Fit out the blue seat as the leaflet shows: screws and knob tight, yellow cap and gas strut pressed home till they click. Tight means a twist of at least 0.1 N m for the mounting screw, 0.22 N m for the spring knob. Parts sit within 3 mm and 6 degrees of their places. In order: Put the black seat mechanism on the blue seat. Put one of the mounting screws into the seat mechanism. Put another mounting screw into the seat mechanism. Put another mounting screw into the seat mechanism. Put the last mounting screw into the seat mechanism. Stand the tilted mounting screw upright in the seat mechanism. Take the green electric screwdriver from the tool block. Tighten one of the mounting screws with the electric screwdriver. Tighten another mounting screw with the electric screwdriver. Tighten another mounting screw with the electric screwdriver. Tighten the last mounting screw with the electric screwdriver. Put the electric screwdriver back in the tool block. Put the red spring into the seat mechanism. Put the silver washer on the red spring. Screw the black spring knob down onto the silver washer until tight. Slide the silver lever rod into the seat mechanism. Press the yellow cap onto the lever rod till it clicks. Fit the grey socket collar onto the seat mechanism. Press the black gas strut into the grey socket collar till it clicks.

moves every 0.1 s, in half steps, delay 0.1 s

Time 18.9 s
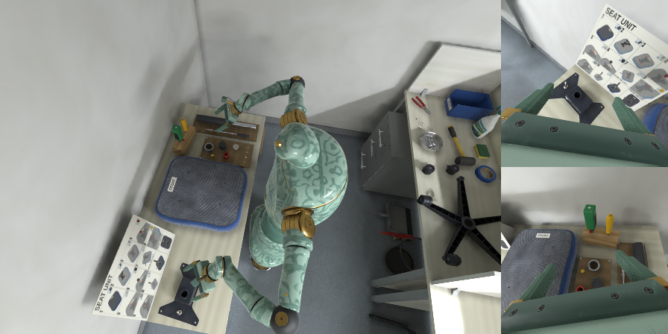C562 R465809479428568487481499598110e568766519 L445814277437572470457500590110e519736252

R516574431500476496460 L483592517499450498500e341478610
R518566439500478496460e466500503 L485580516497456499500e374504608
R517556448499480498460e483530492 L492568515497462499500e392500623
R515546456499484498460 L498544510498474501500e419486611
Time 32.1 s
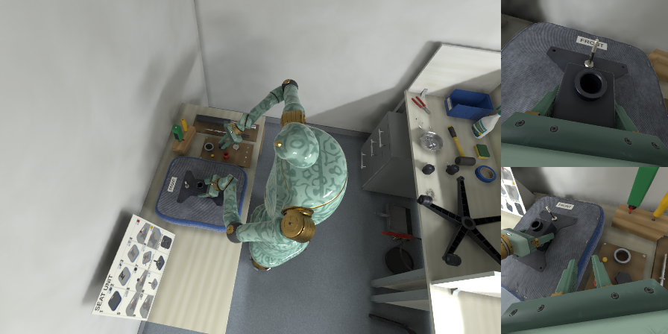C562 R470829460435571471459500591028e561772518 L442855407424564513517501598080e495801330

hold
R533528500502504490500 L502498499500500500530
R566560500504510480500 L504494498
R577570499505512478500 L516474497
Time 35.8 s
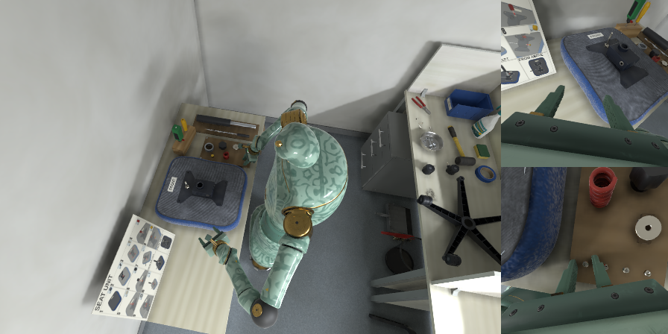C562 R503874459463593493482500598028e577795503 L458832337450564558577501564072e519759252

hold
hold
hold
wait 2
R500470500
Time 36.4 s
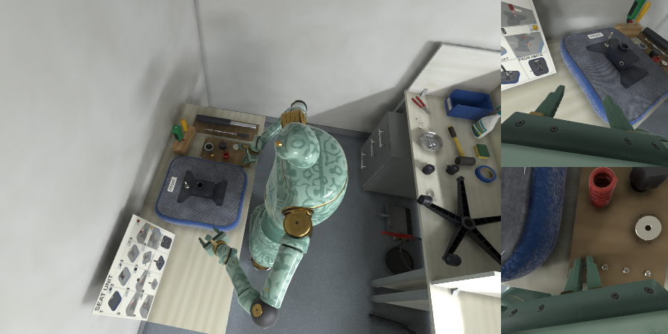C562 R503874459463593493482500598009e577795503 L458832337450564558577501564072e519759252

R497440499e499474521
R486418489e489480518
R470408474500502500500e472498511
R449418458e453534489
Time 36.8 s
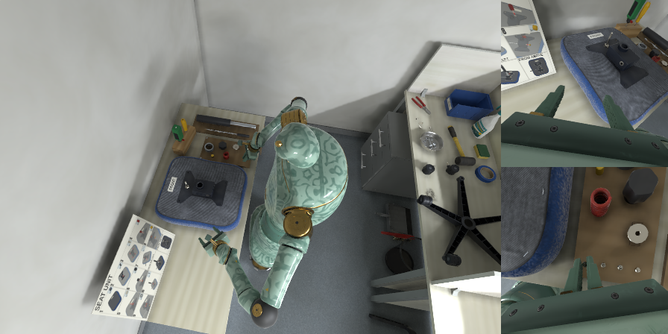C562 R501861458463593493482500598010e574791507 L458832337450564558577501564072e519759252

R434434445500502500500e437564463
R424450436e423578443
R420460434500502500500e411576431
R419466432e403566426
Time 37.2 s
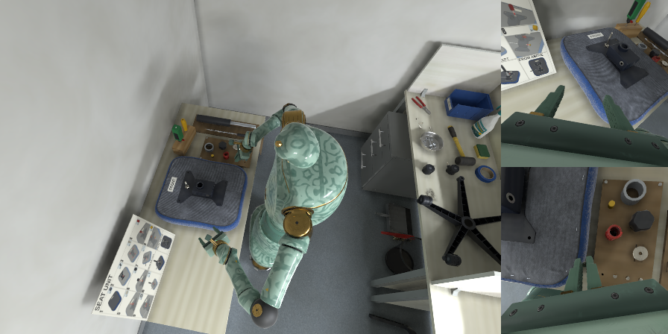C562 R486847445463593493483500599009e557806495 L458832337450564558577501564072e519759252

R419468432e403550424
R420468434498502501500e404536423
R420466434e405524421
R420468434501502502500
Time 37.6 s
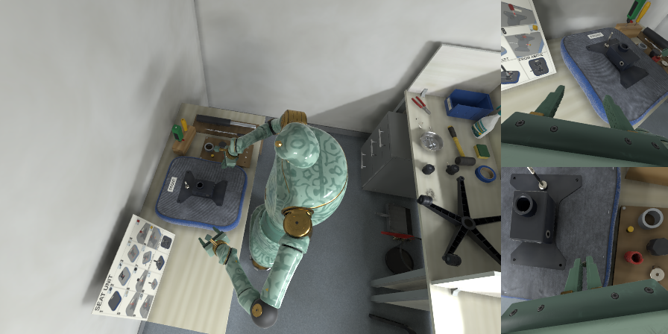C562 R468840430463593494485501599009e536815478 L458832337450564558577501564072e519759252

R422468433501502502500
R421468431
R420470434498502501500
R420476434
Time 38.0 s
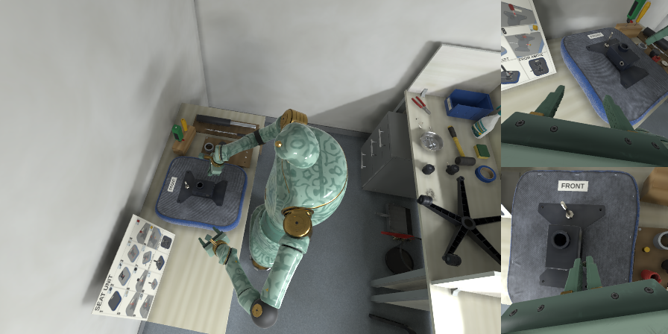C562 R453834417463593495486500599009e521814465 L458832337450564558577501564072e519759252

R420486434500502500500e436468429
R420504434
R423526434499504503500
R428550441
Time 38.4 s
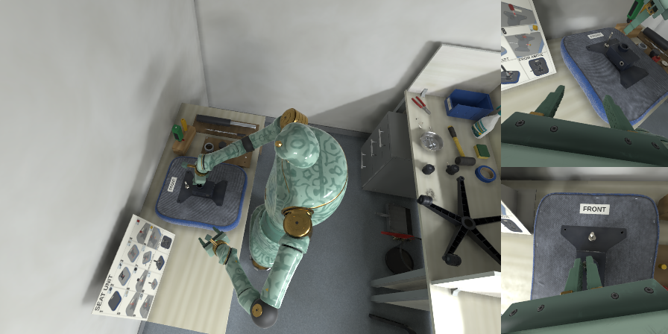C562 R435832402464593496487500599009e505806450 L458832337450564558577501564072e519759252

R437568450499502503500 L500498500
R451576461
R464572470
R481544487
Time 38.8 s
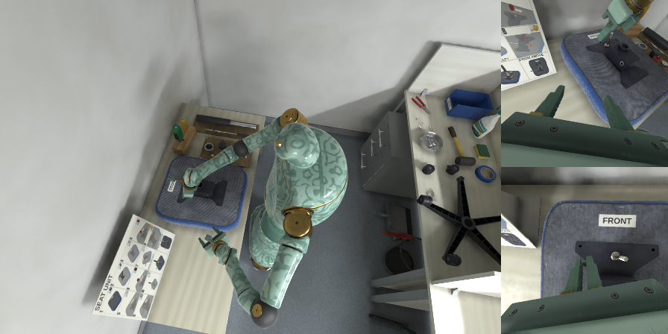C562 R420847389463593497489499599009e497797435 L458832336450564558577501564072e519759252

R495518498
R500506504498502501500
R502502504
hold
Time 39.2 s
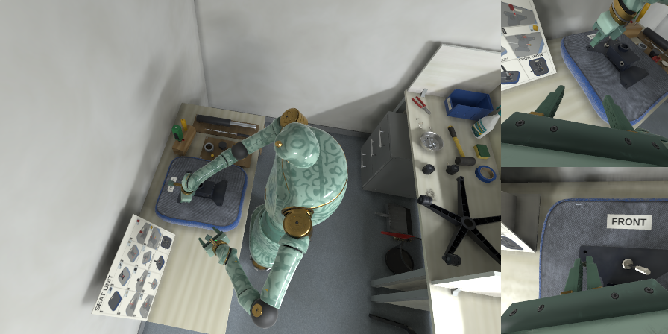C562 R418850388462593496489500599009e496797434 L458832337450564558577501564072e519759252

R498500501
R489504501
R481506498
R477508498
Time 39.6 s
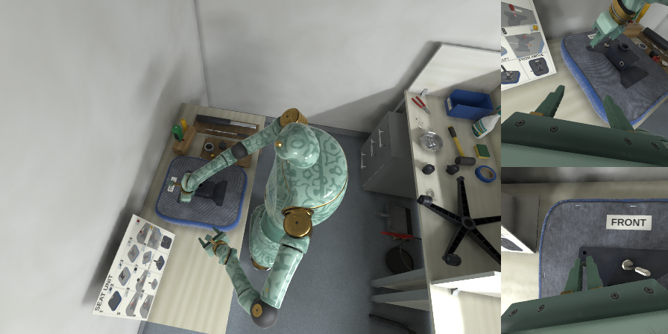C562 R417851388462593496489500599009e495795433 L458832336450564558577501564072e519759252

R478508499
R487510501
R497510499
R500510500
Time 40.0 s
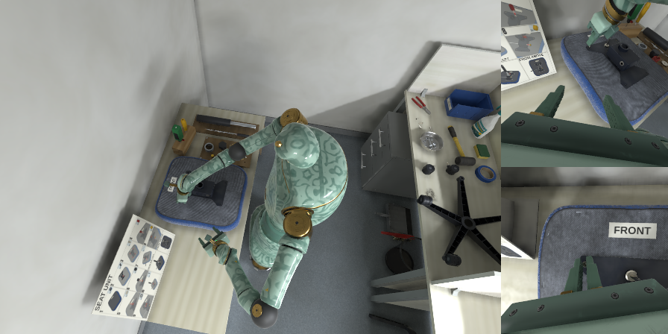C562 R413853388462593496489500599009e493791430 L458832336450564558577501564072e519759252

R500510500
R501506502
R503504501
R503504501500500500500
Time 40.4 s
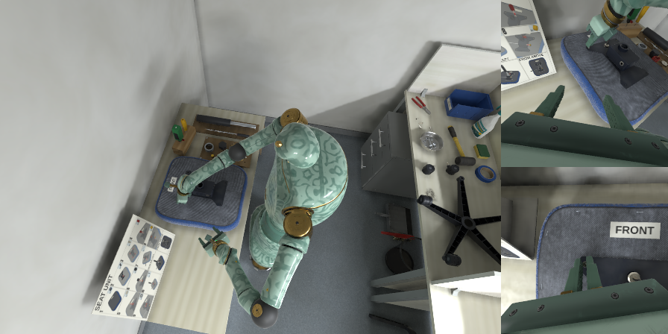C562 R413855388462592496489500599009e493791429 L458832336450564558577501564072e519759252

hold
hold
R503504501500500500519
hold
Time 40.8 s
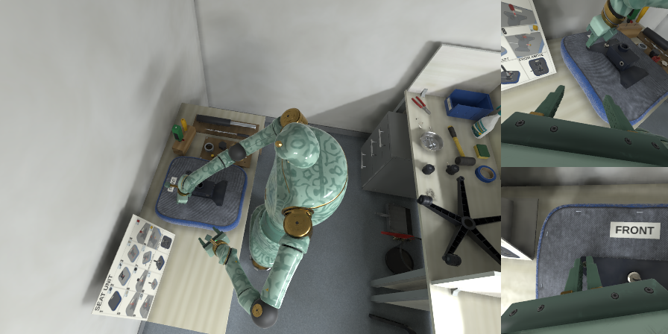C562 R413855388461592496489500599009e494792429 L458832336450564558577501564072e519759252

hold
hold
hold
hold
hold
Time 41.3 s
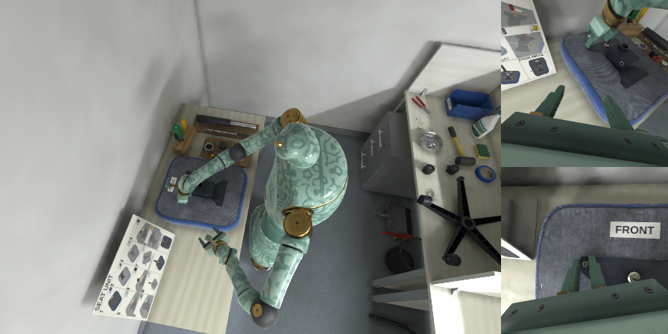C562 R413855388461592496489500599028e494792429 L458832336450564558577501564072e519759252

hold
R500494500
R500470500
R504444505
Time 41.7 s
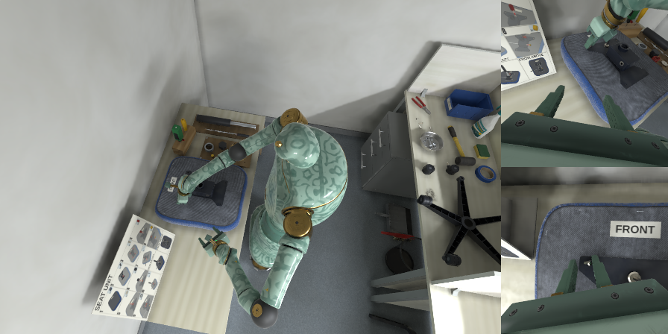C562 R413854387462592496489500599028e493792430 L458832336450564558577501564072e519759252

R528434522
R553432543499502498500
R567438557
R570444560502502499500
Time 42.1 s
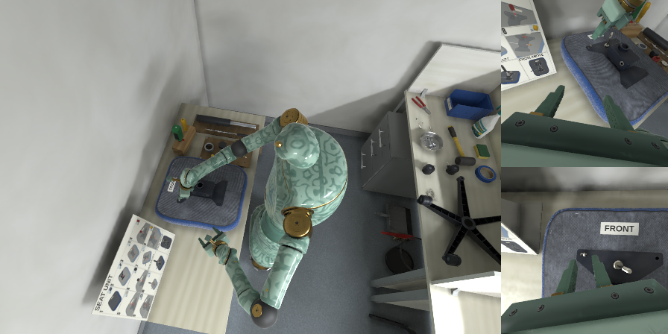C562 R419842392462592496490500599028e497798439 L458832336450564558577501564072e519759252

R574462563502502499500
R579480565
R581498570501504497500e563544554
R581510570
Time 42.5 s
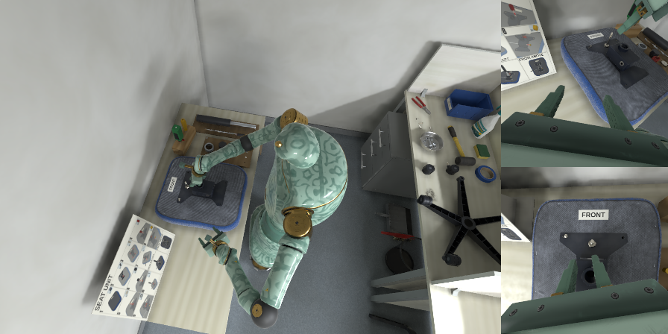C562 R435833406461592496491500600028e507807453 L458832336450564558577501564072e519759252

R582520567
R582526567502502499500
R582528567
R582528567499502498500e585506568
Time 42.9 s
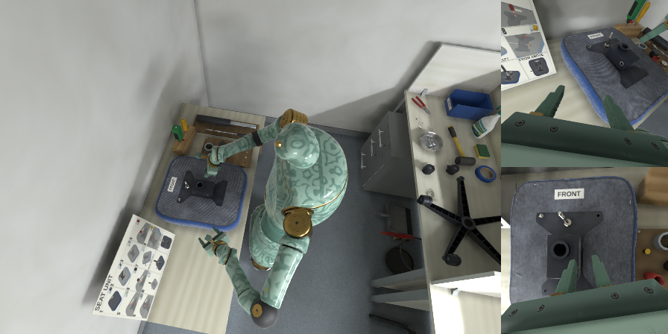C562 R455837423461592497493500600028e527815472 L458832336450564558577501564072e519759252

R582528567499504498500e589498569
R582528567e590486570
R581528568
R581528568502502499500
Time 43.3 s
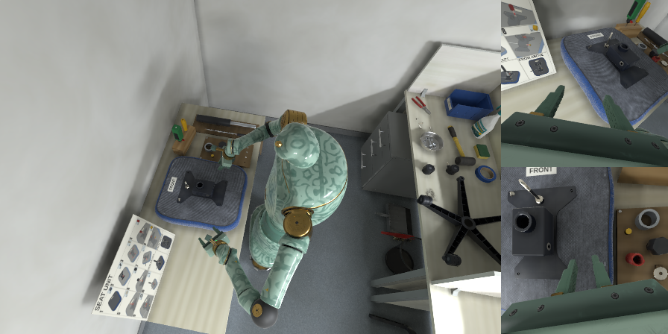C562 R472843437462592497495501600028e548812488 L458832336450564558577501564072e519759252

R580528566
R579532565499504498500e590438566
R578538563
R575542562502502499500
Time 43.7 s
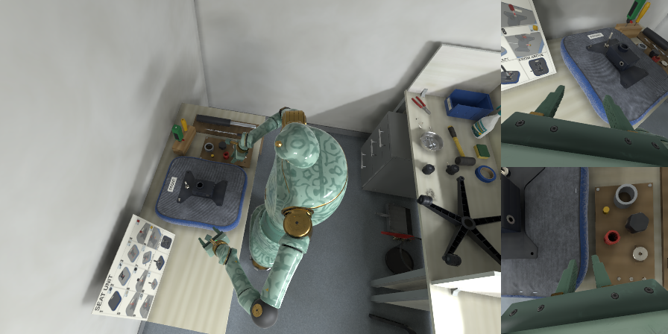C562 R488848450462592498497501600028e563802500 L458832337450564558577501564072e519759252

R573548561
R569556558500502500500
R559564550500502500500e544458510
R546564538
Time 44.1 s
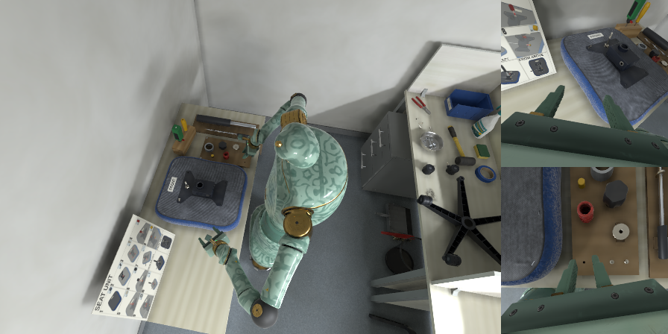C562 R505861465462593499498501600028e578784510 L458832336450564558577501564072e520759252

R527540520
R509512505
R502500499
hold
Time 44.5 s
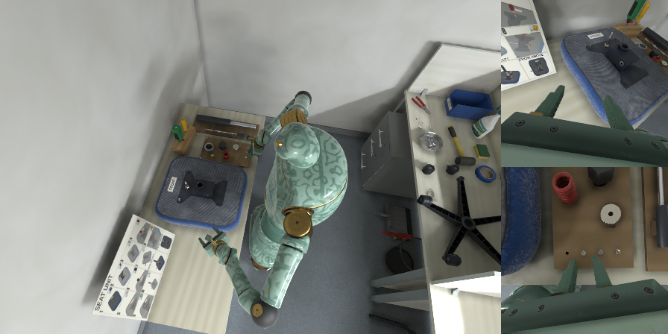C562 R510868469462592499498501600028e581783509 L458832336450564558577501564072e519759252

hold
hold
R487514500
R475526498
R472524497
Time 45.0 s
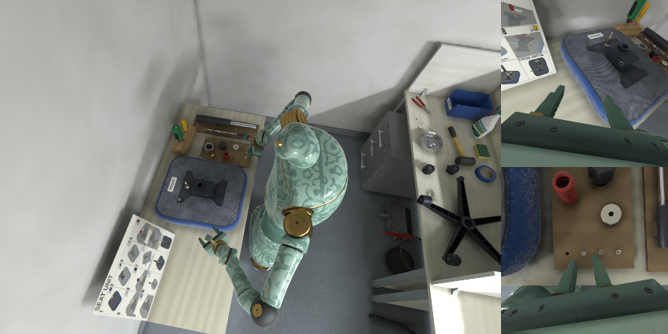C562 R508870469462593499498500600028e579787508 L458832336450564558577501564072e519759252

R479518499
R491514500
R498508501
R500504500
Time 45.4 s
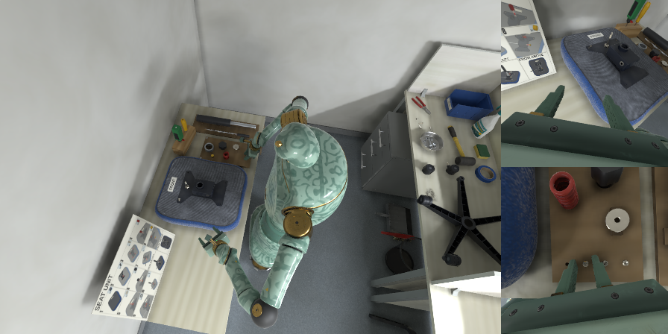C562 R504874468462593499498500600028e578790506 L458832337450564558577501564072e519759252

hold
R500500500500502500472
hold
R500500500500500500500
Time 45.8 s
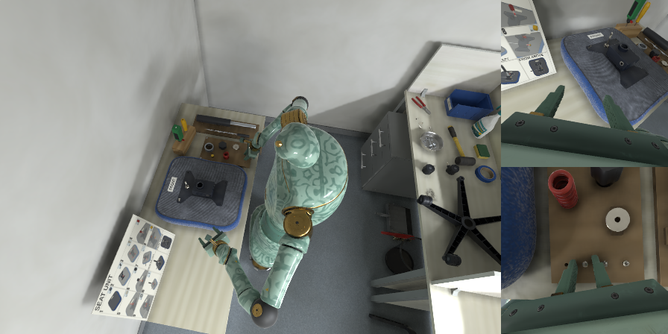C562 R504874468462593499499500600010e578790506 L458832336450564558577501564072e519759252

hold
hold
hold
R500472500
R499440498e496466524
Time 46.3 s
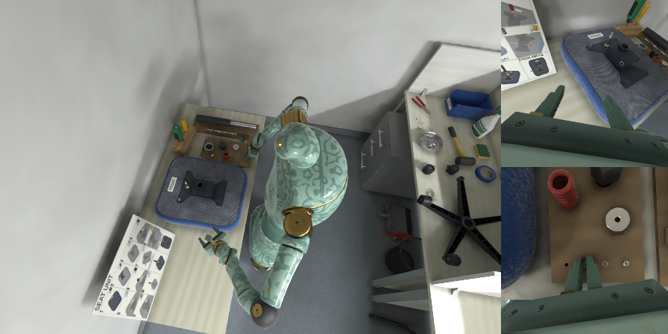C562 R504874468462593499499500600009e578789507 L458832336450564558577501564072e519759252

R495420485e491466524
R489412468500498500500e483480517
R480426443500496500500e480522494
R472444422e474568464
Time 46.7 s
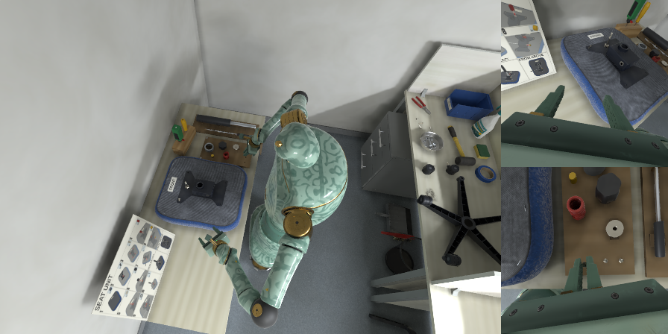C562 R503856464462593499498500600009e575786509 L458832337450564558577501564072e519759252

R469462411500498500500e467598438
R467476405499496498500e459604422
R465482402e451598410
R465484402500496500500e447586401
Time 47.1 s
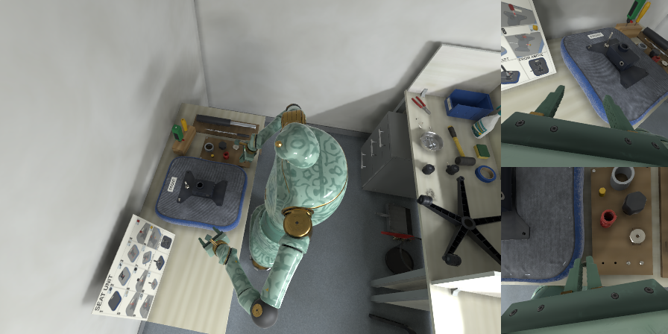C562 R496849444463593498496500600009e566808493 L458832337450564558577501564072e519759252

R467484401e446576395
R467484401500496500500e447562392
R466484403e449548391
R467486405498496501500e451534395
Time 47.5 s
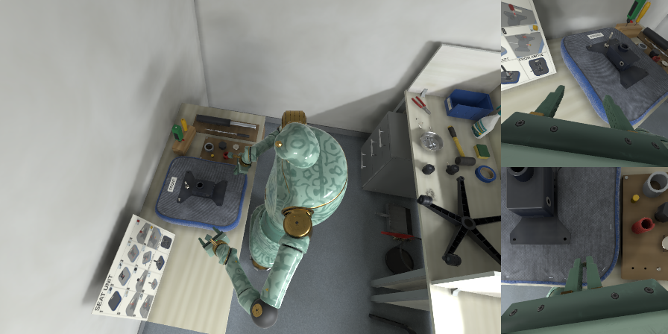C562 R488845422463593497493500600009e554822469 L458832336450564558577501564072e519759252

R467488401e453522399
R467494401500496500500
R468504403
R468514407
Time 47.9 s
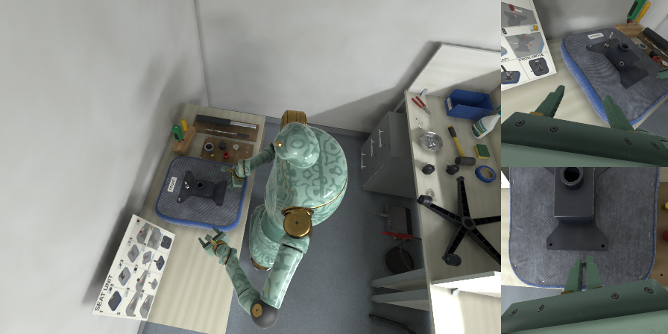C562 R481844400463593496491500600009e543825448 L458832336450564558577501564072e519759252

R472530422499498503500
R480540443
R490528469498498501500
hold
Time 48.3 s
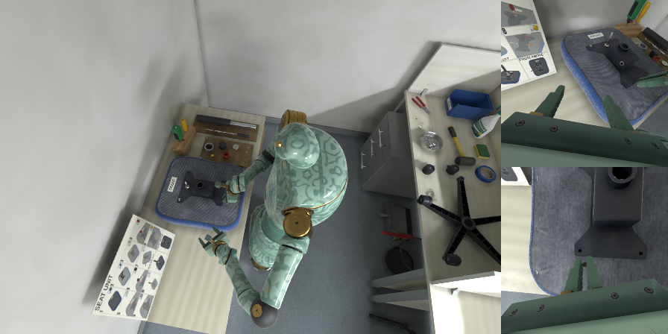C562 R475849385462592497490499599009e536823442 L458832336450564558577501564072e519759252

hold
hold
hold
hold
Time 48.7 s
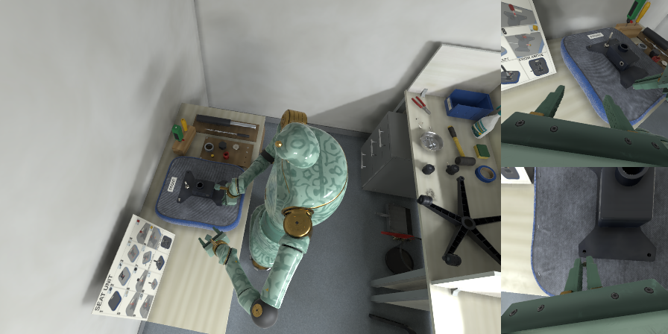C562 R475850384462592496489500599009e536823442 L458832336450564558577501564072e519759252

R488504499
R478508499
R473508499
R475508498
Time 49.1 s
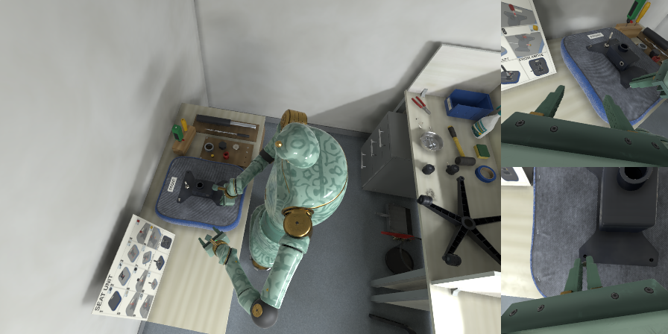C562 R472852384462593496489500599009e534823442 L458832336450564558577501564072e519759252

R486508498
R497512499
R500512500
R501510502
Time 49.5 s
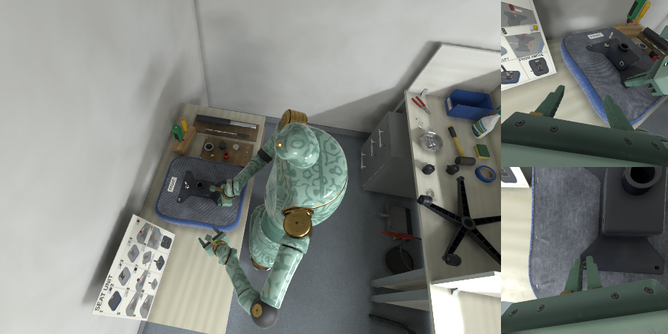C562 R469854384462592496489500599009e531822443 L458832336450564558577501564072e519759252

R500506500
hold
hold
R500498500500500500519
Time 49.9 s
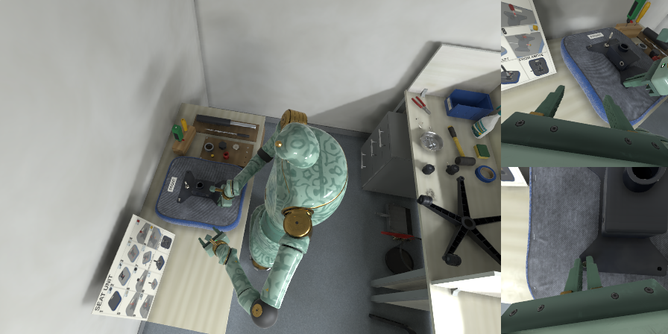C562 R469855384462592496489500599009e531822443 L458832336450564558577501564072e519759252

hold
hold
hold
R502494499
R502470499
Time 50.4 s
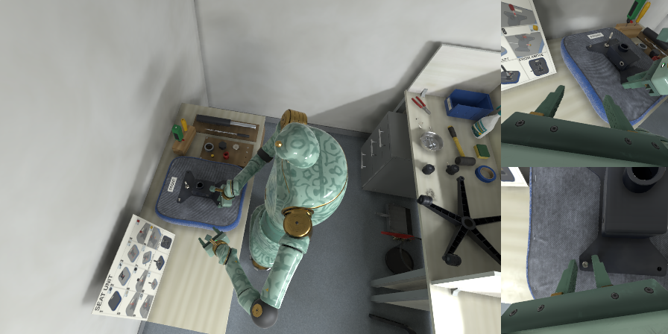C562 R469855384462593496489500599028e531822443 L458832336450564558577501564072e519759252

R505448506
R517444536500502500500
R532454569
R539470588500502500500
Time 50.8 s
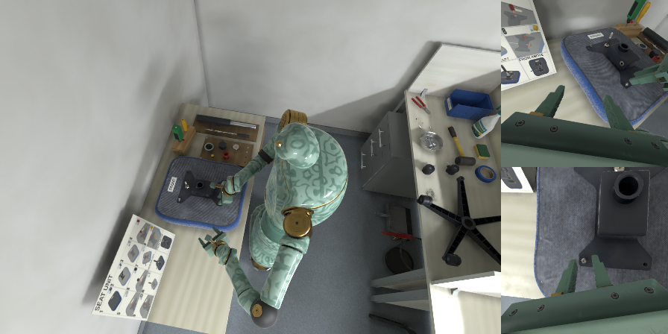C562 R471846387462592496490500599028e533822442 L458832336450564558577501564072e519759252

R541482591e559510550
R541496591502504499500e559504561
R542508595
R542516595502504499500
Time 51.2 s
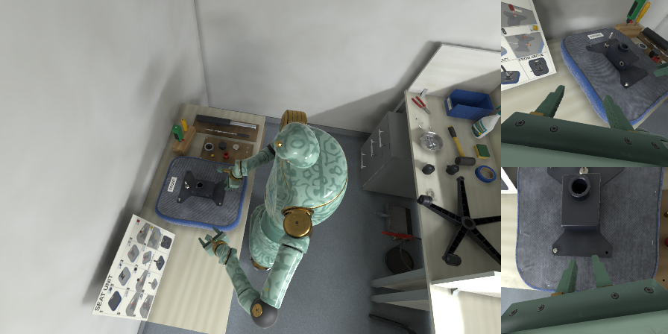C562 R480842408462592496492501600028e548824459 L458832336450564558577501564072e519759252

R541520593
R541522591500504500500
R543522592e561450602
R542522591502502499500
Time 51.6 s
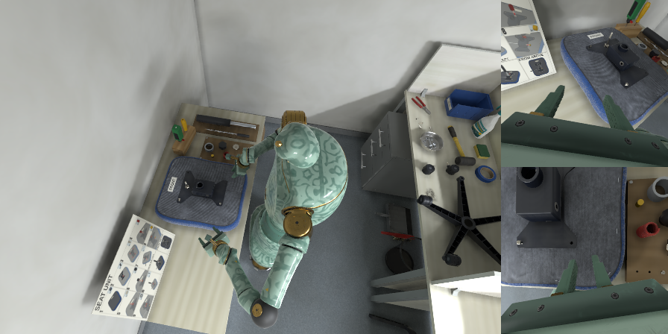C562 R489846429462592497494501600028e561815483 L458832337450564558577501564072e519759252

R541524591502504499500
R541524591
R540524590500502500500e547402582
R539526588500502500500e541400569
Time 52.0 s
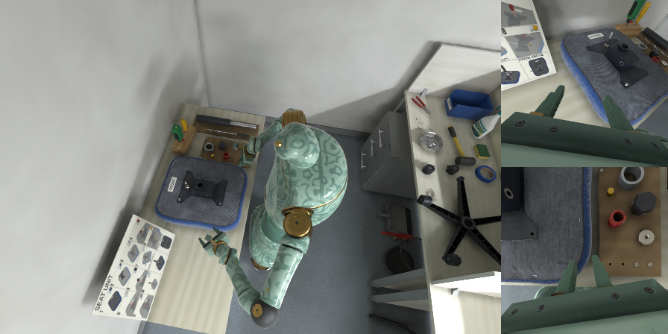C562 R497851447462593498496500600028e569802499 L458832336450564558577501564072e519759252

R539530588500504500500
R538536586
R535542581
R532550569500502500500
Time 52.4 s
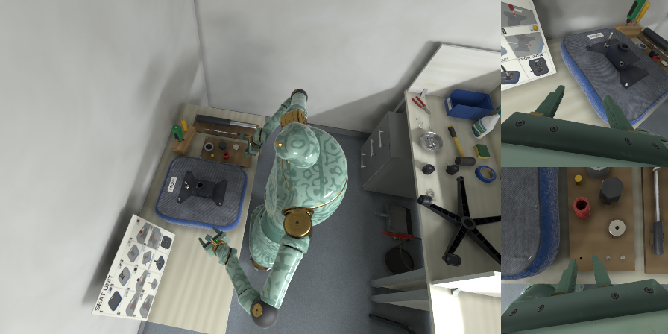C562 R507859468462593499498501600028e576776514 L458832337450564558577501564072e519759252

R525554553
R515536528
R506512508
hold
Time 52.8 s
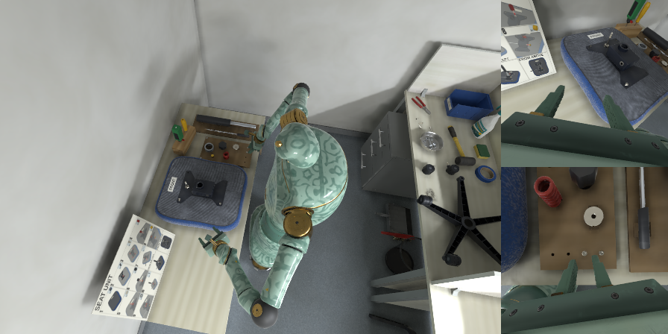C562 R511868477462593499498501600028e577774515 L458832337450564558577501564072e519759252

hold
R487512500
R476526500e499542483
R475526498e499540483
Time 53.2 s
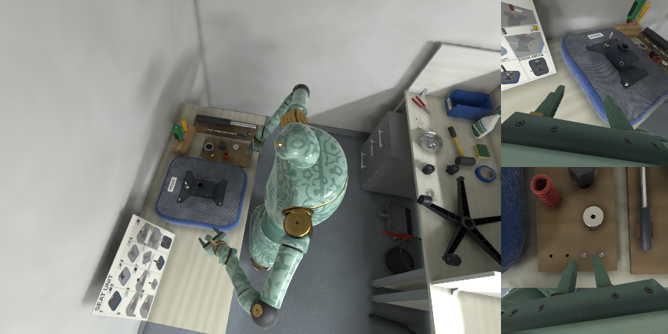C562 R508871478462593499499500600028e577778513 L458832337450564558577501564072e519759252

R483518497
R491512500
R496508500
hold
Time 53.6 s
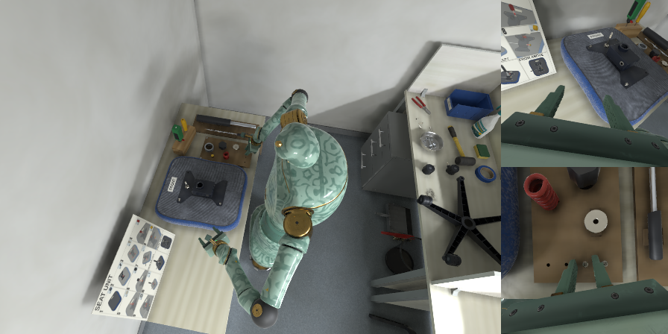C562 R506875477463593499498500600028e576782511 L458832337450564558577501564072e519759252

hold
R500502500
R500502500500500500472
hold
hold
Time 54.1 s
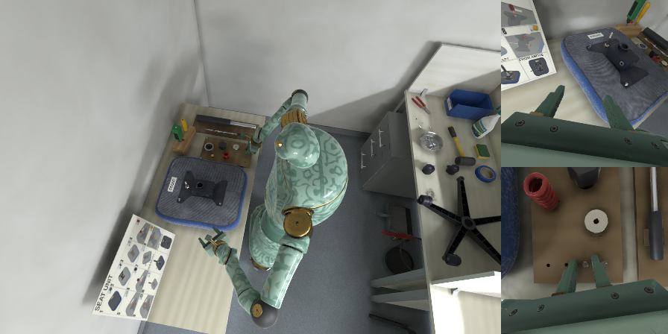C562 R506875477463593499498500600009e576782511 L458832336450564558577501564072e519759252

hold
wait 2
R500472500
R495444498
R467444480
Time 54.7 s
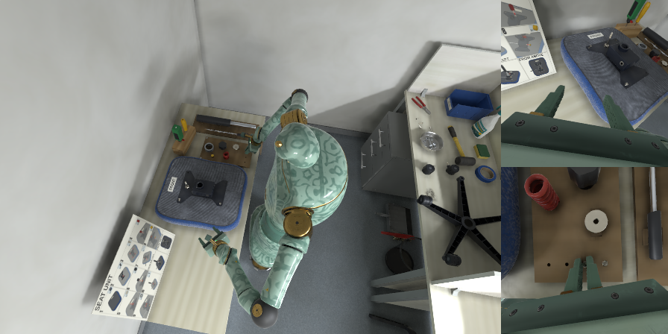C562 R506872477462593499499500600009e576780512 L458832337450564558577501564072e519759252

R437454463500498500500
R422456455e462556480
R421458453500496500500
R421460453
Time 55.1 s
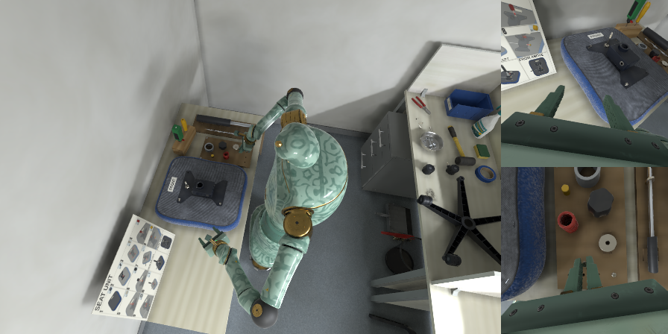C562 R492860469463593499497500600009e566787510 L458832337450564558577501564072e519759252

R421462453498496501500
R418466452
R416470453500498500500e426558451
R415474451500496500500e421552444
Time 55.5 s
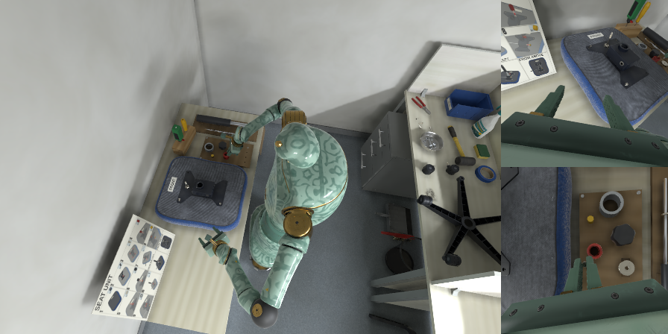C562 R474852459463593498495500600009e551800502 L458832337450564558577501564072e519759252

R415478451e418540443
R415482451501498502500e417530441
R415488451501498502500e418522439
R414492452e420514438
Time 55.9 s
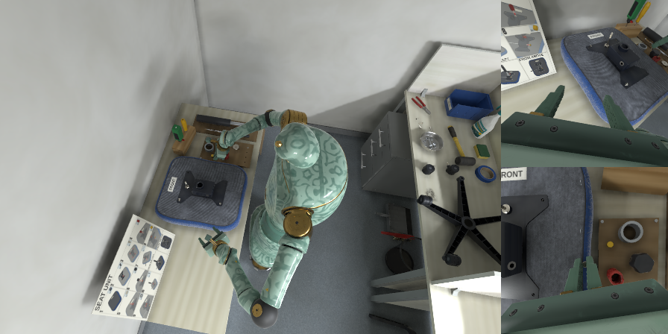C562 R458849449463593497493500600009e537806492 L458832336450564558577501564072e519759252

R413496450500498500500e422506437
R415500449500496500500e426500435
R416502453
R428512459499498503500
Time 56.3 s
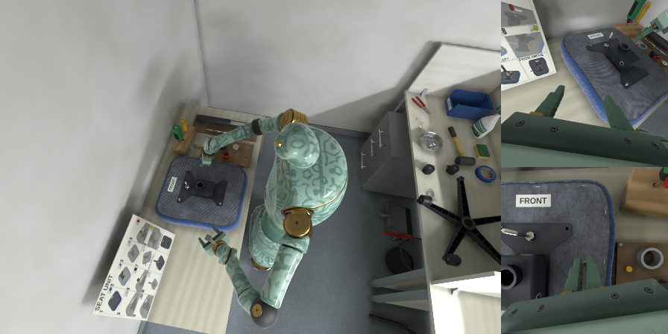C562 R436848437464593497490499599009e515807474 L458832336450564558577501564072e519759252

R444522469
R471518485
R492506497
hold
